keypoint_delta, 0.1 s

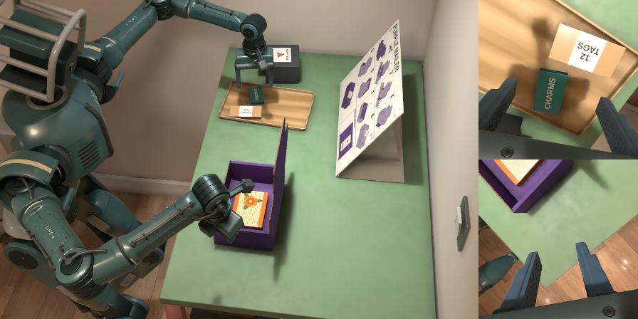R -74 1182 909, 6 96 27, 77 13 -63, 39. L 9 1295 1575, 0 100 1, -100 0 -5, 88. Base. Camera 1391, -2 72 69, 100 3 0

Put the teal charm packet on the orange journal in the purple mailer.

R500500500 L501521540504500496495500501 B500500500
